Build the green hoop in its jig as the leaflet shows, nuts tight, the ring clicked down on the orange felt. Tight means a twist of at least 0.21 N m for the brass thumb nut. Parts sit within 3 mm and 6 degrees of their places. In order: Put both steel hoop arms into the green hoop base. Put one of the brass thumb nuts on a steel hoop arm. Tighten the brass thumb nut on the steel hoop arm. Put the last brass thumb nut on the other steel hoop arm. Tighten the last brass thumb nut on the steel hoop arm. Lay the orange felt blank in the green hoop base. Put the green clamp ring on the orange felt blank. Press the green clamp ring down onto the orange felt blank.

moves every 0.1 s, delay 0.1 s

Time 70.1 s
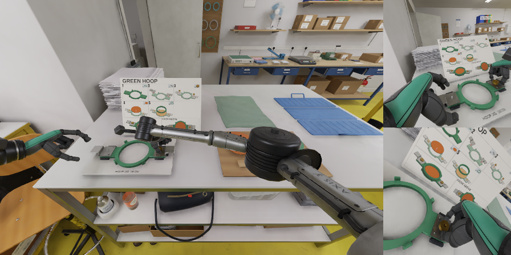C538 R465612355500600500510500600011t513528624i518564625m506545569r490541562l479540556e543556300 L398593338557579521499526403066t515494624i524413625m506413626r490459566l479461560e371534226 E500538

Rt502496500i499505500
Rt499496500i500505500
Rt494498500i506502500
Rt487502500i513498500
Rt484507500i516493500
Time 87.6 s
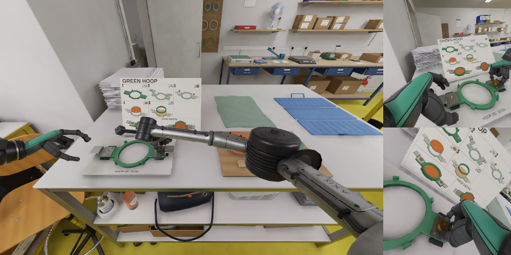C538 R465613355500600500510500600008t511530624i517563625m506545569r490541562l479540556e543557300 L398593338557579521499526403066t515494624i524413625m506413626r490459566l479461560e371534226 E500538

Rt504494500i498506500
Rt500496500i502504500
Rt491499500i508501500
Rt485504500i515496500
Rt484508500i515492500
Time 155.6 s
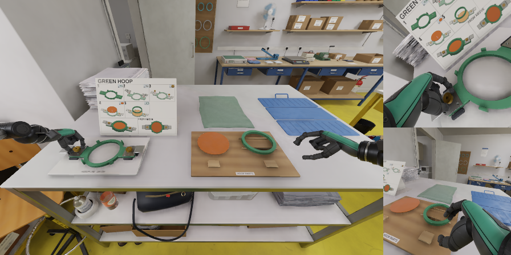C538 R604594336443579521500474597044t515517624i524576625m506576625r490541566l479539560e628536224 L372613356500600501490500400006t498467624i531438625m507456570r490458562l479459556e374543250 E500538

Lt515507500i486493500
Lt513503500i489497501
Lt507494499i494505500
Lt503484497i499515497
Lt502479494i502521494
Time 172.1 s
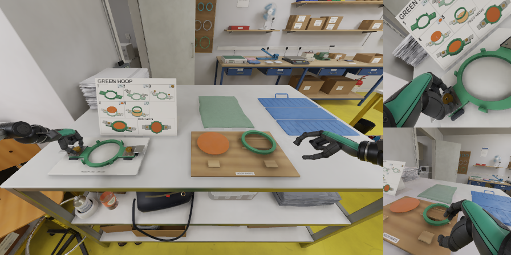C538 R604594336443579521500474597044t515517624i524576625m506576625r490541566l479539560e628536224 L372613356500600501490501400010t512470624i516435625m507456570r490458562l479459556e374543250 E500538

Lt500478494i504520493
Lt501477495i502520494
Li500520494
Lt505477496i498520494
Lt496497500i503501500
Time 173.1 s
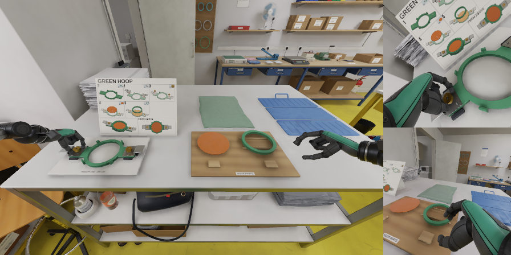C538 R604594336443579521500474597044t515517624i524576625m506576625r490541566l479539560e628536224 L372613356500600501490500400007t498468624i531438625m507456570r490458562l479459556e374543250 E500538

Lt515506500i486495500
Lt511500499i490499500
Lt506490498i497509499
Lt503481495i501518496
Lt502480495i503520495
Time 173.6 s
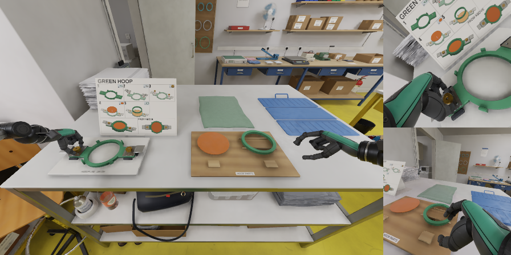C538 R604594336443579521500474597044t515517624i524576625m506576625r490541566l479539560e628536224 L372613356500600501490501400014t515472624i516432625m507456570r490458562l479459556e374543250 E500538

Lt497481495i503520494
hold
Lt497481494i503520493
Lt498480494i503520493
Lt500478494i503520493
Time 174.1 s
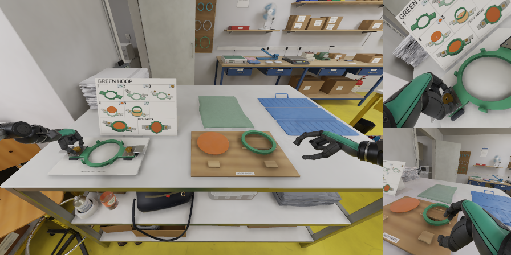C538 R604594336443579521500474597044t515517624i524576625m506576625r490541566l479539560e628536224 L372613356500600501490501400010t512470624i518435625m507456570r490458562l479459556e374543250 E500538

Lt501478495i501520493
Lt503477495i500520493
hold
Lt506478496i496519494
Lt497500500i503498500
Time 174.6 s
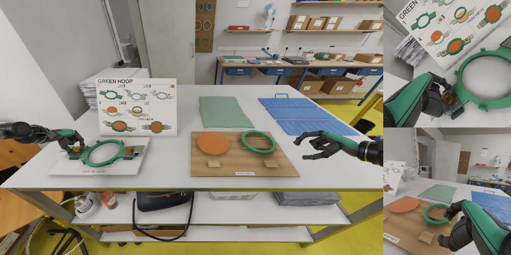C538 R604594336443579521500474597044t515517624i524576625m506576625r490541566l479539560e628536224 L372613355500600500490500400003t503466624i527441624m507456570r490458562l479459556e374543250 E500538

Lt496502500i505496500
Lt498503500i504495500
L500501501t503506500i497493500
Lt510508500i489492500
Lt515507500i485493500
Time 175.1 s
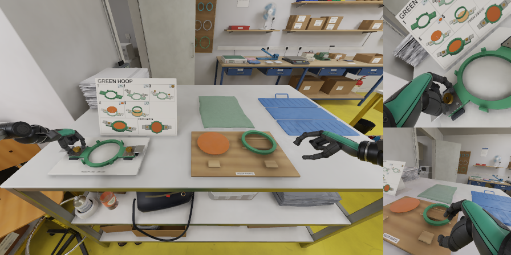C538 R604594336443579521500474597044t515517624i524576625m506576625r490541566l479539560e628536224 L372613355500600501490500400008t499469624i531436625m507456570r490458562l479459556e374543250 E500538

Lt513503500i488496501
Lt507494499i494505500
Lt504484497i500515497
Lt502479495i502521495
Lt498482495i503520494
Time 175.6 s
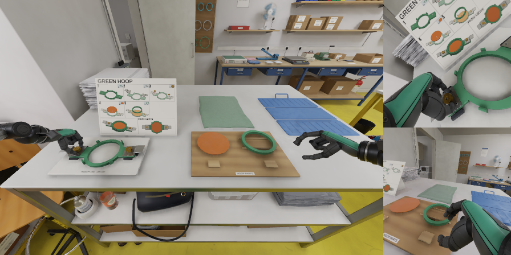C538 R604594336443579521500474597044t515517624i524576625m506576625r490541566l479539560e628536224 L372613356500600501490501400012t515471624i515433625m507456570r490458562l479459556e374543250 E500538

Lt497482494
Lt497481494i504520493
Lt498480494i504521493
Lt499479495i504521493
Lt501478495i503521493
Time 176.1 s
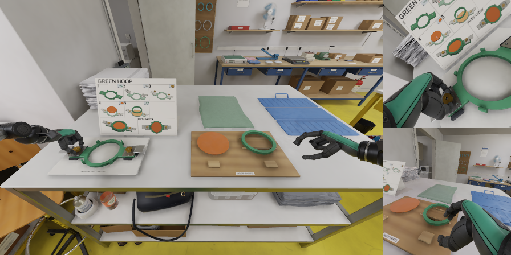C538 R604594336443579521500474597044t515517624i524576625m506576625r490541566l479539560e628536224 L372613356500600501490501400010t511470624i518435625m507456570r490458562l479459556e374543250 E500538

Lt502477495
Lt504477495i499520493
hold
Lt497499500i503500500
Lt496502500i504496500
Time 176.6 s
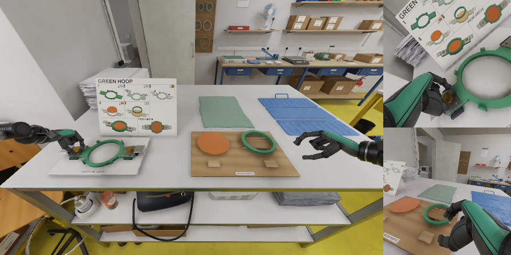C538 R604594336443579521500474597044t515517624i524576625m506576625r490541566l479539560e628536224 L372613355500600500490500400001t502465624i528442624m507456570r490458562l479459556e374543250 E500538

Lt496503500i503495500
Lt500505500i499494500
Lt508507500i492492500
Lt514508500i486492500
Lt515506500i486495500
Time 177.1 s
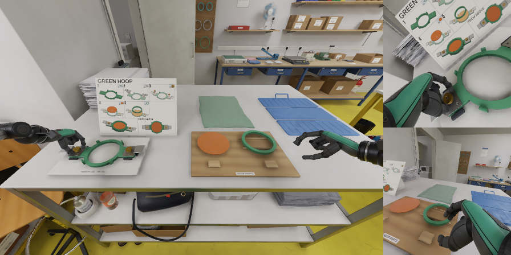C538 R604594336443579521500474597044t515517624i524576625m506576625r490541566l479539560e628536224 L372613355500600501490500400010t500470624i528435625m507456570r490458562l479459556e374543250 E500538

Lt510499499i492501500
Lt505488498i498511499
Lt503480496i502520496
Lt498481495i503521494
Lt497481495
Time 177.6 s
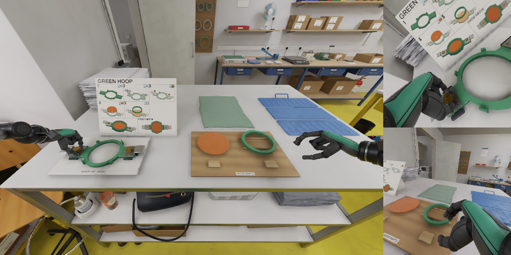C538 R604594336443579521500474597044t515517624i524576625m506576625r490541566l479539560e628536224 L372613356500600501490501400011t515471624i516434625m507456570r490458562l479459556e374543250 E500538

Lt497481494
Lt498480494i503520493
Lt499479494i504520493
Lt500478494
Lt501477495i503520493
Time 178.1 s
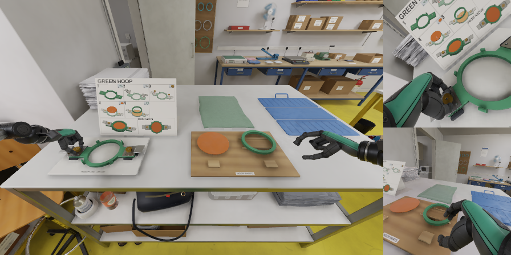C538 R604594336443579521500474597044t515517624i524576625m506576625r490541566l479539560e628536224 L372613356500600501490501400010t510470624i519435625m507456570r490458562l479459556e374543250 E500538

Li501520493
Lt504477495i499520493
Lt496497500i503502500
Lt496500500i503498500
Lt495502500i504497500
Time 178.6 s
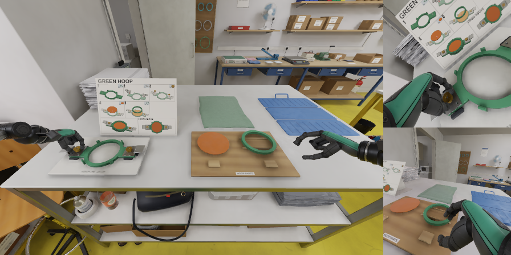C538 R604594336443579521500474597044t515517624i524576625m506576625r490541566l479539560e628536224 L372613355500600500491500400003t501466624i528441624m507456570r490458562l479459556e374543250 E500538

Lt499503500i502496500
Lt505506500i495493501
Lt512508500i488492500
Lt515507500i485494500
L498500500500500500500t512502500i489497500
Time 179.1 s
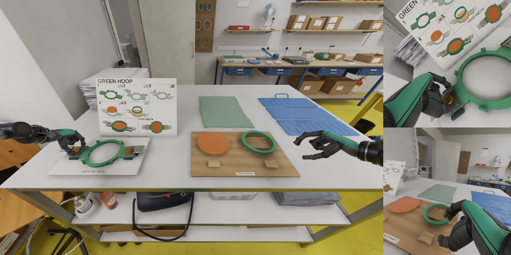C538 R604594336443579521500474597044t515517624i524576625m506576625r490541566l479539560e628536224 L373613355500600500490500400012t503472624i526435625m507456570r490458562l479459556e374543250 E500538

Lt507492498i496507499
Lt504483496i501517496
Lt502479495i502521495
Lt498481495i503520494
Lt497481495
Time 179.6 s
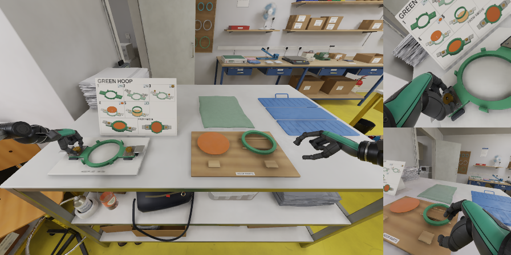C538 R604594336443579521500474597044t515517624i524576625m506576625r490541566l479539560e628536224 L372613356500600500490500400011t515471624i516434625m507456570r490458562l479459556e374543250 E500538

Lt498481494i504520493
Lt498480494
Lt498479494i503521493
Lt499478495i503521493
Lt500477495
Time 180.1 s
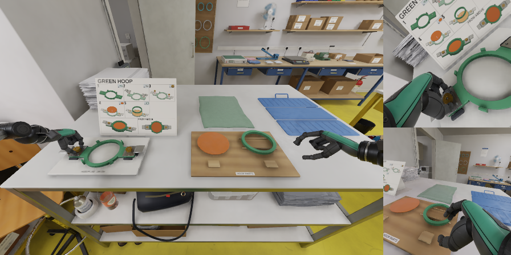C538 R604594336443579521500474597044t515517624i524576625m506576625r490541566l479539560e628536224 L372613356500600500490500400010t511470624i519435625m507456570r490458562l479459556e374543250 E500538

Lt501477495i499521493
Li497520493
Lt492497499i504502500
Lt491500499i506499500
Lt492501499i504495500
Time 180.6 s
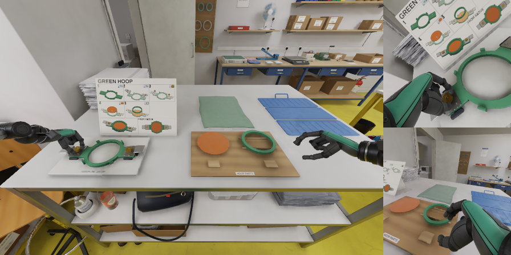C538 R604594336443579521500474597044t515517624i524576625m506576625r490541566l479539560e628536224 L372613355500600500490500400004t505468625i527442625m507456570r490458562l479459556e374543250 E500538

Lt501504499i499493500
Lt509507500i491492500
Lt515507500i486493500
Lt514505500i487496500
Lt509497499i493503500
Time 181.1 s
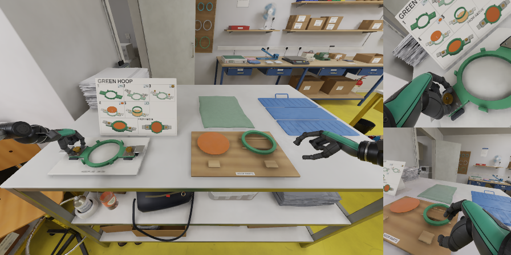C538 R604594336443579521500474597044t515517624i524576625m506576625r490541566l479539560e628536224 L372613356500600500490500400014t507473624i523433625m507456570r490458562l479459556e374543250 E500538

Lt504486497i498513498
Lt502479495i502520495
Lt497481495i503520494
hold
Lt497481494i503520493
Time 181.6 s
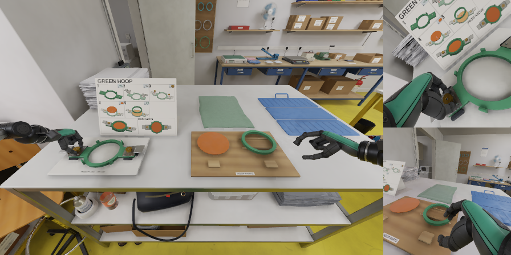C538 R604594336443579521500474597044t515517624i524576625m506576625r490541566l479539560e628536224 L372613356500600500490500401011t515470624i516434625m507456570r490458562l479459556e374543250 E500538

Lt498480494i504520493
Lt497479494
Lt497478494i503521493
Lt497478495i501521493
Lt498478495i501521493
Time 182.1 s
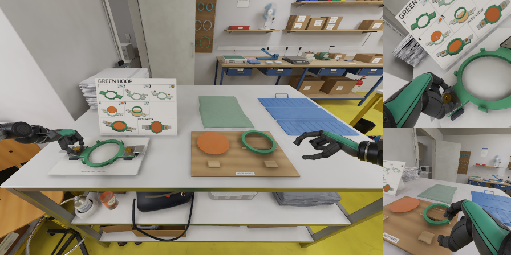C538 R604594336443579521500474597044t515517624i524576625m506576625r490541566l479539560e628536224 L372613355500600500490500400009t513469624i521436625m507456570r490458562l479459556e374543250 E500538

Lt499478495
Lt490497499i505498501
Lt487501499i506491503
Lt487502499i506489503
Lt496503499i502492501
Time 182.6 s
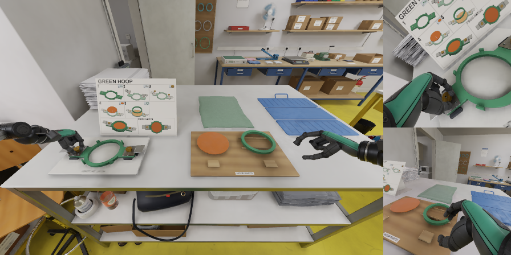C538 R604594336443579521500474597044t515517624i524576625m506576625r490541566l479539560e628536225 L372613355500600500490500400003t504467625i528444624m507456570r490458562l479459556e374543251 E500538

Lt505506500i494492500
Lt513508500i488492500
Lt516507500i486494500
Lt511500499i490499500
Lt506490497i496509498
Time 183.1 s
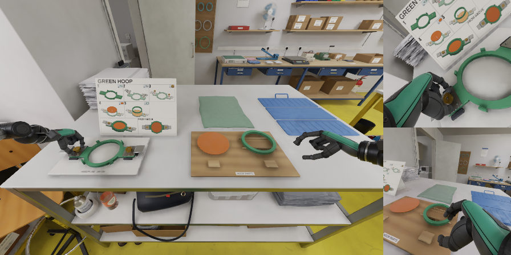C538 R604594336443579521500474597044t515517624i524576625m506576625r490541566l479539560e628536224 L372613356500600501490500400016t510475625i520432625m507456570r490458562l479459556e374543251 E500538

Lt503481496i501518496
Lt502480495i503521495
Lt497481495i503520494
hold
Lt497481494i503520493
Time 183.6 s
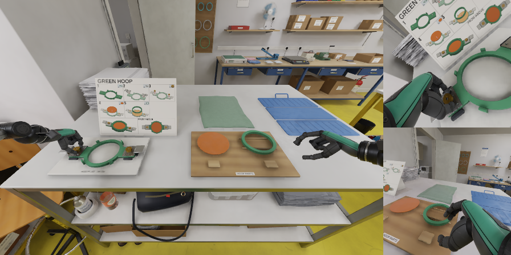C538 R604594336443579521500474597044t515517624i524576625m506576625r490541566l479539560e628536224 L372613356500600501490501400010t515470624i516434625m507456570r490458562l479459556e374543250 E500538

Lt497480494i504520493
Lt497479495i504521493
Lt497478495
Lt498478495i500520493
Lt499478495
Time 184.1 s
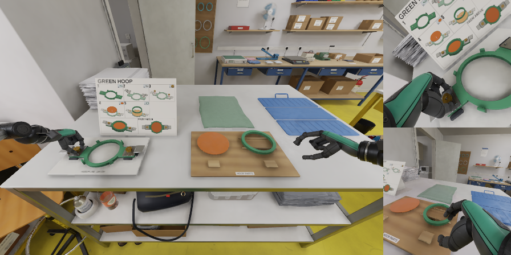C538 R604594336443579521500474597044t515517624i524576625m506576625r490541566l479539560e628536224 L373613355500600500490500400006t512468625i523439625m507456570r490458562l479459556e374543250 E500538

hold
Lt488500499i505494502
Lt486503499i507490503
Lt488503498i506489502
Lt500505499i498491501
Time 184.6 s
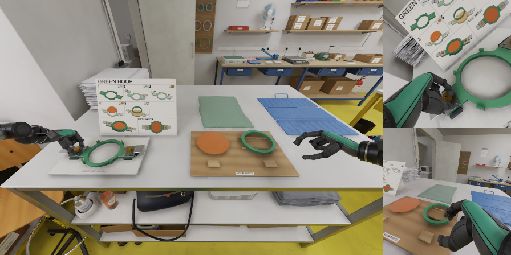C538 R604594336443579521500474597044t515517624i524576625m506576625r490541566l479539560e628536224 L372613355500600500490500400004t502467625i529442625m507456570r490458562l479459556e374543251 E500538

Lt510507500i490492500
Lt515507500i486493500
Lt514503500i488495500
Lt508495498i494504499
Lt504484497i499515497
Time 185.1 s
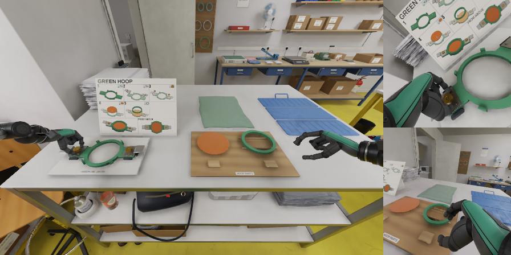C538 R604594336443579521500474597044t515517624i524576625m506576625r490541566l479539560e628536224 L372613356500600501490501400017t513475624i518431625m507456570r490458562l479459556e374543251 E500538

Lt502480495i502521495
Lt497482495i503520494
Lt497481495
Lt497481494i504520493
Lt498480494
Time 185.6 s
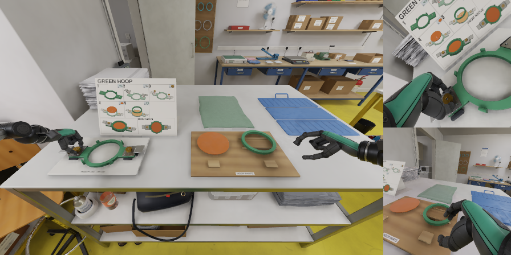C538 R604594336443579521500474597044t515517624i524576625m506576625r490541566l479539560e628536224 L372613356500600501490501400010t514470624i516435625m507456570r490458562l479459556e374543250 E500538

Lt497479494i503520493
Lt497478495i502520493
Lt497478495i502521493
Lt498478495
Lt499478495i498517494
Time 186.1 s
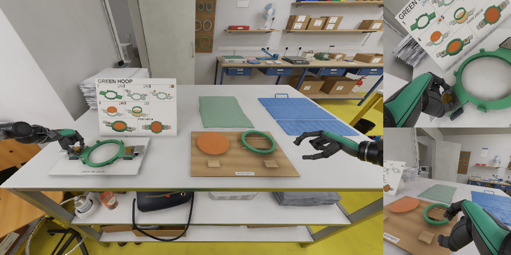C538 R604594336443579521500474597044t515517624i524576625m506576625r490541566l479539560e628536224 L373613355500600500490500400005t512468625i524440624m507456570r490458562l479459556e374543251 E500538

Lt500486497i498508497
Lt494495498i503497501
Lt487502499i507490503
Lt487503498i506489502
Lt495505499i501488502
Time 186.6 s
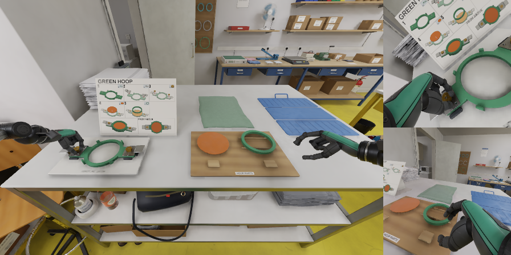C538 R604594336443579521500474597044t515517624i524576625m506576625r490541566l479539560e628536225 L372613355500600500490500400002t507467626i528445623m507456570r490458562l479459556e374543251 E500538

Lt507507499i492491500
Lt514507500i486493500
L500500499t501500500i499500500
Lt499500500i500499501m500500501
Lt505502500i495498501m499501504r500500502l500500502
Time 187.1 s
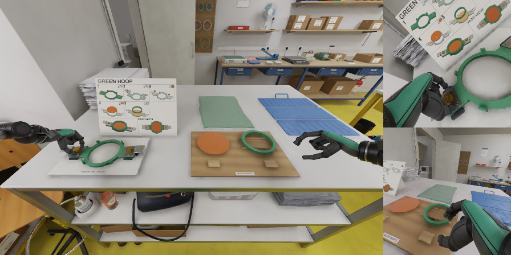C538 R604594336443579521500474597044t515517624i524576625m506576625r490541566l479539560e628536224 L372613356500600501490501400015t509474625i521432625m507456570r490458562l479459556e374543251 E500538

Lt510504500
Lt508491500i492494500r500502504l500502504
Lt503493500m500500501
hold
Lt500497499i500503500
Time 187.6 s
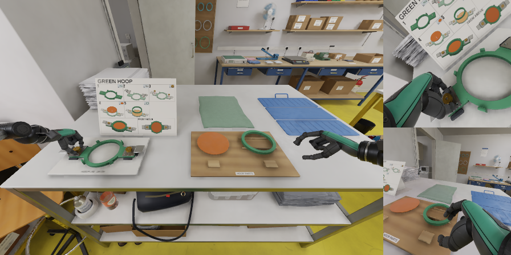C538 R604594336443579521500474597044t515517624i524576625m506576625r490541566l479539560e628536224 L372613356500600501490500400012t515470625i515430625m506457574r490460566l479461560e374543250 E500538

Lt500491497i501510498m500500498r500500498l500499498
Lt500485495i502516497m500500497r500500497l501500497
Lt501483494i502517496m500500497l501499497
Li502515496m500500497r500500497l501499497
Li502515496m500500497r500500497
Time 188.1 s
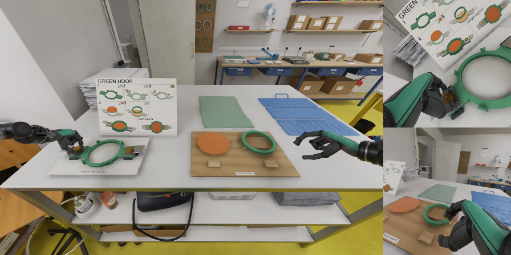C538 R604594336443579521500474597044t515517624i524576625m506576625r490541566l479539560e628536224 L372613355500600500490500400009t516469624i515432625m506457571r490460564l479461557e374543250 E500538

Lm500500497r500500497l500500498
Lm500500497r500500497l500500498
hold
Lm500500497r500499497l500499498
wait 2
Lm500499498r500499498l500499498
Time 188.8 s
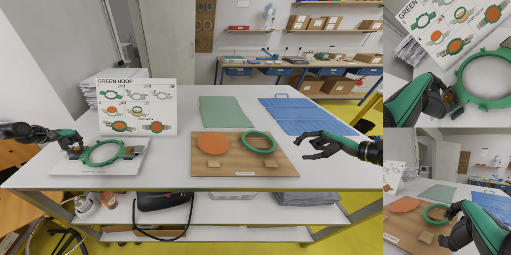C538 R604594336443579521500474597044t515517624i524576625m506576625r490541566l479539560e628536224 L372613355500600500490500400010t516469624i515432625m506456565r490459558l478459553e374543250 E500538

hold
hold
Lm500499499r499498499
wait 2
Lt501485495m500500501r500501501l500500501
Lt500500499i500500499m500501502r500501502
Lt500505500i500495500m500501503l500501502
Lm500500503r500500502l501501502
Lt501502500i499497500r500501502
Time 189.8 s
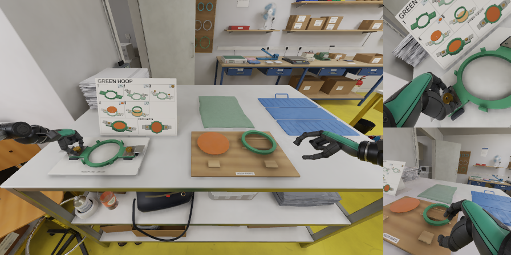C538 R604594336443579521500474597044t515517624i524576625m506576625r490541566l479539560e628536224 L372613356500600501490500400014t516472624i515430625m506456565r490458558l478459552e374543250 E500538

Li499499500m500500502l501500502
Lt502500500r500500502
Lt501496500i500505500m500500502
Lt501487497i502513498r500500501
Lt500480495i503520496l500500501
Lt496481495i504520495r500500501
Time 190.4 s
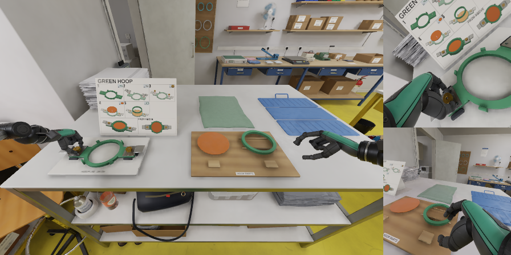C538 R604594336443579521500474597044t515517624i524576625m506576625r490541566l479539560e628536224 L372614355500600500490500400011t518469624i515432625m506455568r490459561l478459555e374543250 E500538

Li503519495m500500501
Lt495481494i503519494
Li503519494
Lt496479493i504519493
Lt497478494i504519494
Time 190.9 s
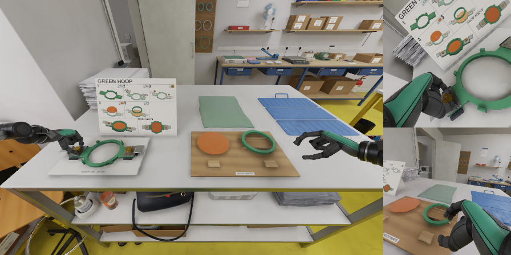C538 R604594336443579521500474597044t515517624i524576625m506576625r490541566l479539560e628536224 L372613355500600500490500400009t515468624i517434625m506455569r490458561l478459556e374543250 E500538

Lt497477494i503519494
Lt497477494
Lt498477494i500516494
Lt489496499i505497501
Lt487499499i506493502m500500501
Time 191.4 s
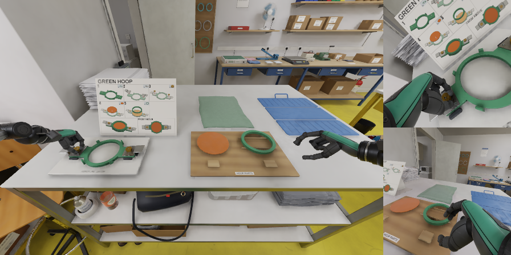C538 R604594336443579521500474597044t515517624i524576625m506576625r490541566l479539560e628536225 L373613355500600500490500400000t512465625i525445623m506455569r490458561l478459556e373543251 E500538

Lt486501498i507490502
Lt494500498i503492501
Lt505504499i495492500
Lt513506500i487492500
Lt517505500i484494500
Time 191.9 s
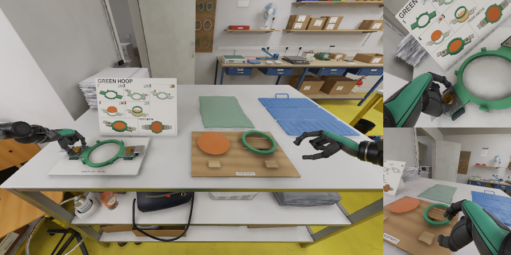C538 R604594336443579521500474597044t515517624i524576625m506576625r490541566l479539560e628536224 L372614355500600500490500401010t501469624i528433625m506455570r490458561l478459556e374543250 E500538

Lt515500500i488498500
Lt508492498i494506499
Lt504483496i498516497
Lt502480494i502519495
Lt496483495
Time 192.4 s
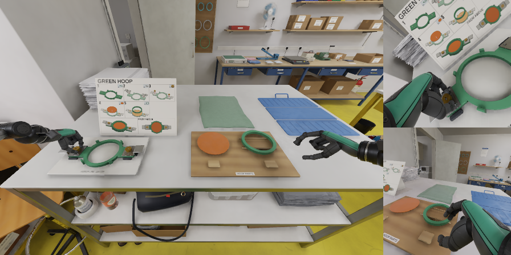C538 R604594336443579521500474597044t515517624i524576625m506576625r490541566l479539560e628536224 L373613356500600500490500401008t517468623i516435625m506455570r490458561l478459556e374543250 E500538

Li502516495
Lt496482494i503517494
Lt497481494i504517494
Lt497480494i505518494
Lt497479495
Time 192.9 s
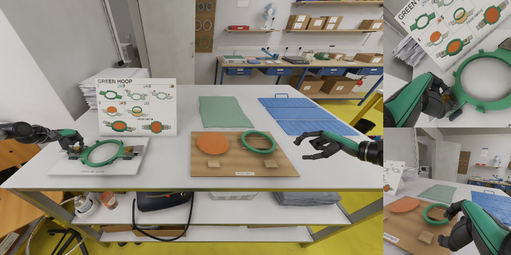C538 R604594336443579521500474597044t515517624i524576625m506576625r490541566l479539560e628536224 L373613355500600500490500401004t515466624i519439624m506455570r490458561l478459556e374543250 E500538

Lt497479495i501515495
Li500511496
Lt498481495
Lt487502499i507488504
Lt484504499i509484505
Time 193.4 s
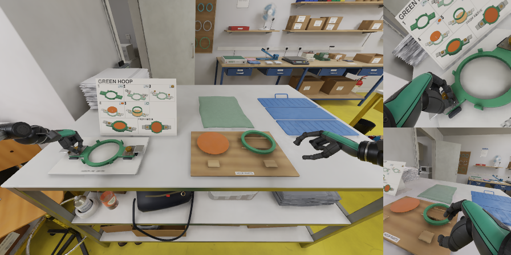C538 R604594336443579522500474597044t515517624i524576625m506576625r490541566l479539560e628536225 L372613355500600500490500400000t514461625i523452620m506455570r490458561l478459556e373543251 E500538

Lt485505499i508484505
Lt496503498i499490501
Lt509505499i490491500
Lt516505500i485493500
Lt516502500i487496500
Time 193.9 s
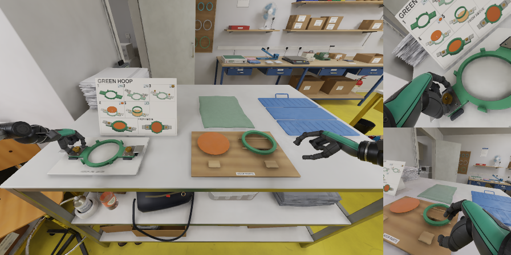C538 R604594336443579521500474597044t515517624i524576625m506576625r490541566l479539560e628536224 L373614355500600500490500401013t504471624i525432625m506455570r490458561l478459556e374543250 E500538

Lt511496499i492503499
Lt505486497i497512498
Lt503479495i499519496
Lt497482495i502518495
Lt496481494
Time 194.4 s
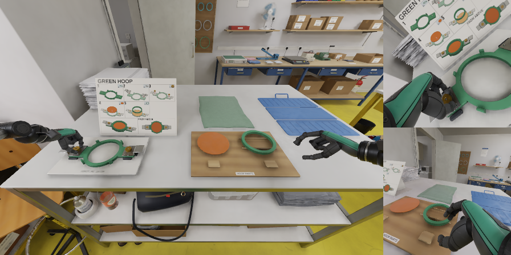C538 R604594336443579521500474597044t515517624i524576625m506576625r490541566l479539560e628536224 L373613356500600500490500401010t517469624i516435625m506455570r490458561l478459556e374543250 E500538

Lt496480493i503517494
Lt497481494i503516494
Lt498481494i504516494
Lt498480495i503515495
Lt497480495
